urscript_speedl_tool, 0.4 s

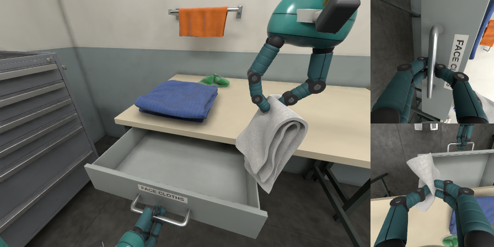R 145 102 232, -10 99 3, -95 -10 29, 4, tips 0 -11 143, 12 10 144, -12 11 145. L -69 379 202, 27 31 91, 7 -95 30, 0, tips 0 2 143, 12 -1 144, -12 -1 144. Base. Head 17 32. Camera 1066, 0 52 85, 100 0 0

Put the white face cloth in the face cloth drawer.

speedl(in_tool([-0.031, 0.109, 0.037, 0.00, 0.00, 0.00]), a=5) # right
rq_move(255) # right
set_thumb([0.000, 0.000, 0.000]) # right
set_index([0.000, 0.000, 0.000]) # right
set_middle([0.000, 0.000, 0.000]) # right
speedl(in_tool([0.000, -0.002, -0.010, 0.00, 0.00, 0.00]), a=5) # left
rq_move(255) # left
set_thumb([0.000, 0.000, 0.000]) # left
set_index([0.000, 0.000, 0.000]) # left
set_middle([0.000, 0.000, 0.000]) # left
set_base([0.000, 0.000, 0.000])
set_head([0.00, 0.00])
